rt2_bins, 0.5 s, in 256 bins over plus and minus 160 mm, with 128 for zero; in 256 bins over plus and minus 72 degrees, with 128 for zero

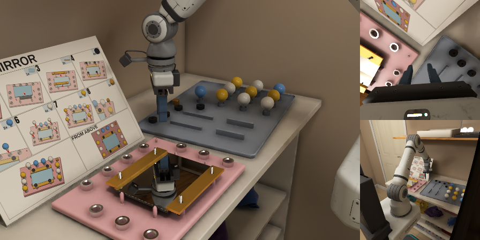R 619 127 82, 0 0 -100, 70 -72 0, 38. Base. Camera 59 841 475, 52 -74 -41, -82 -58 0

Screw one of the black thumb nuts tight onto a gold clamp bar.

0 190 79 116 127 128 105 167 128 128 128
